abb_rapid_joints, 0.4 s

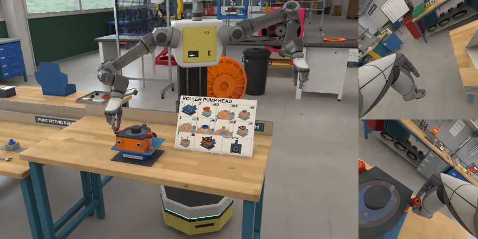R joints 2 61 2 99 -141 68 -140, 540 -541 1020, 0 0 -100, 87 -50 0, 12, tips 16 32 133, 17 71 135, 7 49 68, -11 47 60. L joints 4 112 -36 131 40 -29 73, 486 477 1160, 0 0 -100, -100 0 0, 24, tips 14 -23 134, 16 -79 135, 7 -47 80, -11 -44 72. Torso joints 918. Base. Camera 2111 -485 1638, -92 16 -35, 18 98 -2
T_ROB_R: MoveAbsJ [1.7,61.1,1.9,98.7,-141.2,68.3,-139.7], vmax, fine, tool0;
T_ROB_R: g_MoveTo 11.7;
T_ROB_R: Set_thumb [15.6,32.2,133.5];
T_ROB_R: Set_index [16.9,71.2,134.8];
T_ROB_R: Set_middle [7.3,48.9,68.0];
T_ROB_R: Set_ring [-10.7,46.7,60.2];
T_ROB_L: MoveAbsJ [3.7,111.7,-35.8,131.2,39.6,-28.5,73.1], vmax, fine, tool0;
T_ROB_L: g_MoveTo 24.3;
T_ROB_L: Set_thumb [13.9,-22.5,134.3];
T_ROB_L: Set_index [16.1,-79.0,135.5];
T_ROB_L: Set_middle [6.8,-47.0,79.9];
T_ROB_L: Set_ring [-10.8,-43.7,71.6];
Set_torso [917.5];
Set_base [0.0,0.0,0.0];

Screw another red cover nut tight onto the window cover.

T_ROB_R: MoveAbsJ [1.7,60.7,1.5,98.2,-141.6,67.7,-139.7], vmax, fine, tool0;
T_ROB_R: g_MoveTo 0.0;
T_ROB_R: Set_thumb [16.6,42.9,131.5];
T_ROB_R: Set_index [18.3,60.5,131.9];
T_ROB_R: Set_middle [7.3,48.1,68.7];
T_ROB_R: Set_ring [-10.7,45.9,59.9];
T_ROB_L: MoveAbsJ [3.7,111.5,-35.8,131.2,39.8,-28.7,72.9], vmax, fine, tool0;
T_ROB_L: g_MoveTo 24.2;
T_ROB_L: Set_thumb [14.0,-22.6,134.9];
T_ROB_L: Set_index [16.6,-79.0,134.9];
T_ROB_L: Set_middle [6.8,-47.2,80.6];
Set_base [0.1,0.1,0.0];
